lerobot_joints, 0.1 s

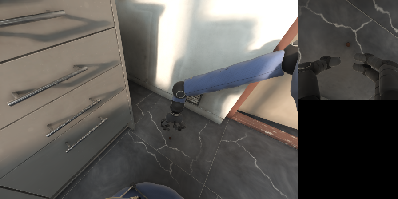R joints 95 23 -124 112 -58 -7 85, 628 -61 90, 0 1 -100, 0 100 1, 31, tips 0 -31 159, 15 23 160, -15 23 160. Torso joints 49. Base. Head 10 45. Camera 134 12 867, 69 12 -71, 17 -99 0
{"j1.pos": 94.8, "j2.pos": 22.8, "j3.pos": -124.3, "j4.pos": 111.6, "j5.pos": -57.6, "j6.pos": -7.4, "j7.pos": 85.4, "grip.pos": 21, "thumb_x.pos": 0.0, "thumb_y.pos": -31.0, "thumb_z.pos": 158.5, "index_x.pos": 15.2, "index_y.pos": 22.9, "index_z.pos": 160.2, "middle_x.pos": -15.2, "middle_y.pos": 22.8, "middle_z.pos": 160.4, "t1.pos": 49.4, "forward.pos": 0.0, "left.pos": 0.0, "turn_left.pos": 0.0, "pan.pos": 9.9, "tilt.pos": 45.1}

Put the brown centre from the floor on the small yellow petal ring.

{"j1.pos": 94.8, "j2.pos": 22.8, "j3.pos": -124.3, "j4.pos": 111.6, "j5.pos": -57.6, "j6.pos": -7.4, "j7.pos": 85.4, "grip.pos": 17, "thumb_x.pos": 0.0, "thumb_y.pos": -25.5, "thumb_z.pos": 158.6, "index_x.pos": 15.2, "index_y.pos": 22.3, "index_z.pos": 160.3, "middle_x.pos": -15.2, "middle_y.pos": 22.3, "middle_z.pos": 160.5, "t1.pos": 49.4, "forward.pos": 0.0, "left.pos": 0.0, "turn_left.pos": 0.0, "pan.pos": 9.8, "tilt.pos": 45.1}
